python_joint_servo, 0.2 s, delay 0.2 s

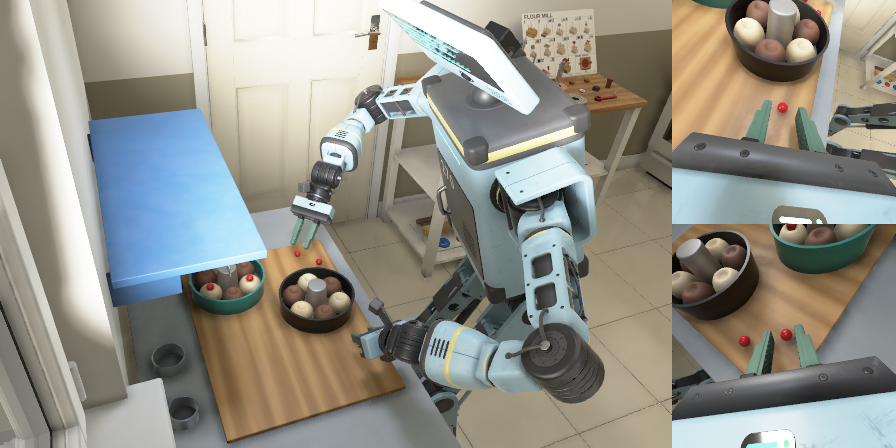R joints 62 58 -78 113 -123 23 -2, 448 -148 48, 41 66 -62, 85 -53 0, 29. L joints 85 77 -111 125 -77 12 -53, 344 214 66, 27 -73 -63, -94 -35 0, 33. Torso joints 464. Base. Camera 611 1079 1052, -16 -78 -60, -99 16 6
right.servo_j([1.076, 1.007, -1.353, 1.973, -2.148, 0.398, -0.027])
right.gripper.move(0.029)
left.servo_j([1.484, 1.339, -1.932, 2.173, -1.348, 0.208, -0.919])
left.gripper.move(0.033)
torso.move(0.464)
base.move(0.000, 0.000, 0.000)

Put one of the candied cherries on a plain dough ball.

right.servo_j([1.070, 0.954, -1.374, 1.909, -2.173, 0.371, -0.024])
right.gripper.move(0.027)
left.servo_j([1.483, 1.338, -1.933, 2.173, -1.349, 0.207, -0.918])
